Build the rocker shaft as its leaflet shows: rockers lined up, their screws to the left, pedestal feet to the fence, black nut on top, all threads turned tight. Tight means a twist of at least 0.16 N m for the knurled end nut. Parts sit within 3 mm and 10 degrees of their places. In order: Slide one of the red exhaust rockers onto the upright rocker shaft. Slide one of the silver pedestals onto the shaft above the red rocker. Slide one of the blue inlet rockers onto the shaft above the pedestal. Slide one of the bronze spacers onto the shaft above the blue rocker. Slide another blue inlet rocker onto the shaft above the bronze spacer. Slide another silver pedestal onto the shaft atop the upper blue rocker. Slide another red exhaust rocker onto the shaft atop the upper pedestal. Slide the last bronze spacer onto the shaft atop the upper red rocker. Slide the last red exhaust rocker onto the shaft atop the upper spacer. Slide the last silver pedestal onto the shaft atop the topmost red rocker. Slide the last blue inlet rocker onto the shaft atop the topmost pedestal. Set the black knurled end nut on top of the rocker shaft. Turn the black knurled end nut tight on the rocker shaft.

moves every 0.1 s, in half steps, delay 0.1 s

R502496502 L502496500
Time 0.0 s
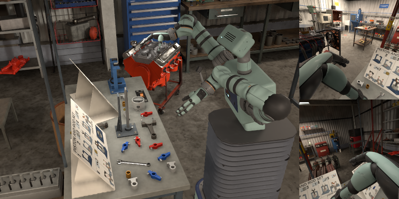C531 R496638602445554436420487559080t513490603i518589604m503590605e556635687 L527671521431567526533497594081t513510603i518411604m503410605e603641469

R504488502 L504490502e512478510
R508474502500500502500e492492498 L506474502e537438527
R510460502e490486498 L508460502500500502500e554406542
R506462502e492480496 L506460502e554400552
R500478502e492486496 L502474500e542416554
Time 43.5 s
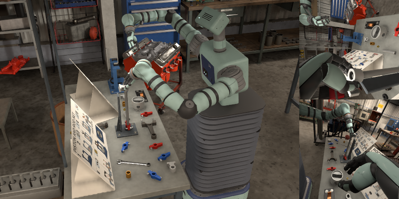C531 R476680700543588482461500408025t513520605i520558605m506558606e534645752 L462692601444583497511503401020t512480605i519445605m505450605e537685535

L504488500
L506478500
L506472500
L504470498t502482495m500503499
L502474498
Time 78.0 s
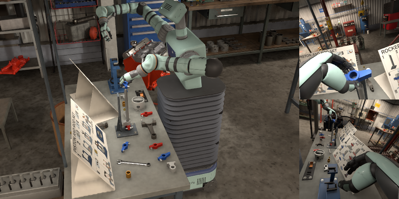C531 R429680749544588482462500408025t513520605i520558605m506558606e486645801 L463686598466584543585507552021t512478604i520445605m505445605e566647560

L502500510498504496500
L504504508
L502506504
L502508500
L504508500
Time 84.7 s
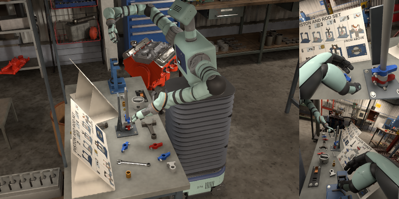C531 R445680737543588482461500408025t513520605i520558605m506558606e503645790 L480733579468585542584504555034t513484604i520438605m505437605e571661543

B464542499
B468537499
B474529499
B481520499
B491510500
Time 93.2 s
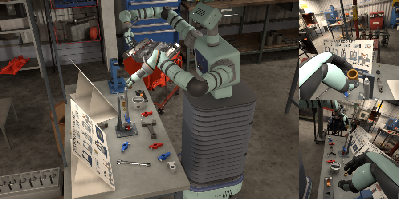C531 R470680719543588482461500408025t513520605i520558605m506558606e528645771 L469685596454582533558500581018t513476604i520446605m505447605e547660539

hold
L504496500
hold
hold
hold
hold
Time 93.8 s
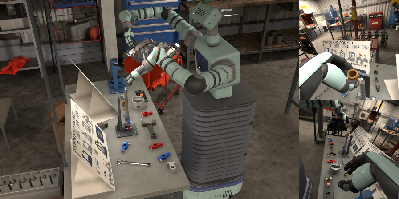C531 R471680719543588482461500408025t513520605i520558605m506558606e528645771 L469683598454582533559500581018t513476604i520446605m505447605e545658542

L502498498
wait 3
L500498500
L496500502
L494502502
L492500502
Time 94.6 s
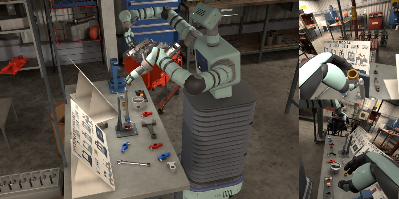C531 R471680719543588482461500408025t513520605i520558605m506558606e528645771 L468683598454582533559500581018t513476604i520446605m505447605e544658542

L492500502498500500500
L494500504
L494500504
L494500502500500502500
L494502502
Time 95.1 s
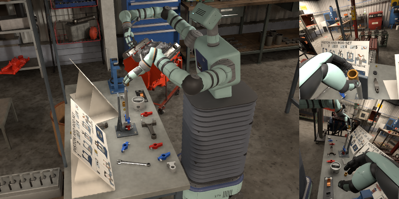C531 R470680719543588482461500408025t513520605i520558605m506558606e528645771 L465684600454583532559501581018t513476604i520446605m505447605e542659544

L494502502
L494500502
L496502502
L500506500
L504508498
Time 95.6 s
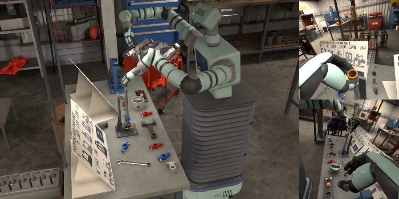C531 R470680719543588482461500408025t513520605i520558605m506558606e528645771 L463686600454583532559501581018t513476604i520446605m505447605e540660545

L504508498
L504508498
L504508500
L502508500
L502508498
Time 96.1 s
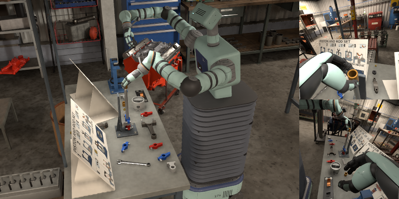C531 R471680719543588482461500408025t513520605i520558605m506558606e528645771 L463689600454583532559501581018t513476604i520446605m505447605e540662545

L504508498
L504508498
L502508500
L502508500
L502508498
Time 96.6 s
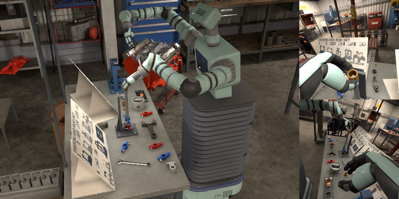C531 R471680719543588482461500408025t513520605i520558605m506558606e528645771 L463692600454583532559501581018t513476604i520446605m505447605e540664544

L504506498
hold
hold
L502514500
L502536500
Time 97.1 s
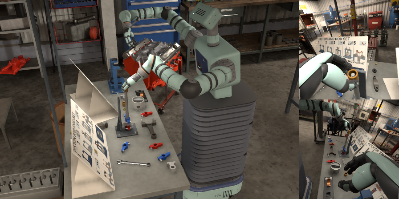C531 R471680720543588482461500408025t513520605i520558605m506558606e528645771 L463694600454582532559501581018t513477604i520446605m505447605e540665544

L502556498
L504570498
L504576498
L502578498
L502580498e498544504
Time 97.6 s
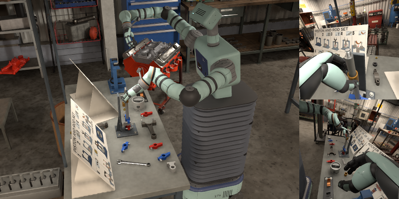C531 R470680719543588482461500408025t513520605i520558605m506558606e528645771 L463713600454583533559501581018t513477604i520446605m505447605e540674544

L504578498e498542506
L504570498
L502562498e502550508
L502548500e506554508
L504534498t501490498i499506498m500504499e508548506
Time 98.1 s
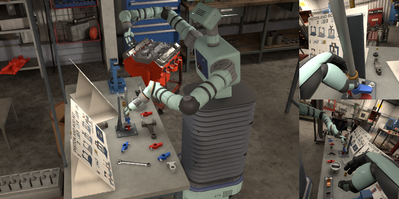C531 R470680720543588482461500408025t513520605i520558605m506558606e528645771 L463733600454583532559501581018t513477604i520447605m505447605e540687545

L504518498t500497499i500502499m500501499e506530504
Lt500501500i500499500m500499500
Lt500501500i500498500
Lt500501500i500498500m500498500
Lt500502500i500497500m500497500
Lt500505500i500493500m500493500
Lt500506500
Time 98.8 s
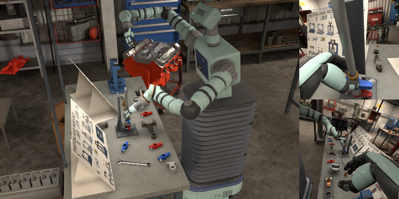C531 R471680720543588482461500408025t513520605i520558605m506558606e528645771 L463737600454583532559501581023t512479604i520444605m505445605e542694546

Lt500503500
L502496500
hold
hold
L506482498
L510464494
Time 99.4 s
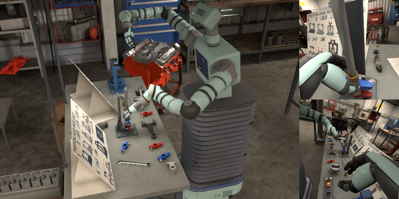C531 R470680719543588482461500408025t513520605i520558605m506558606e528645771 L463737600454583532559501581033t512484604i520438605m505438605e541694546

L520452487
L529448481t500503500i500498500m500497500
L529448479t500506500i500495500m500494500
L527454481i500495500
L522462487
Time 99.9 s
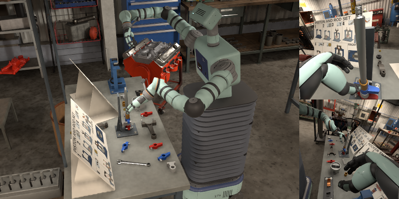C531 R471680719543588482461500408025t513520605i520558605m506558606e528645771 L469724596454582533559501581039t512487604i520435605m505435605e545687540

L516472489
L510484494
hold
hold
hold
L502498498498500500500
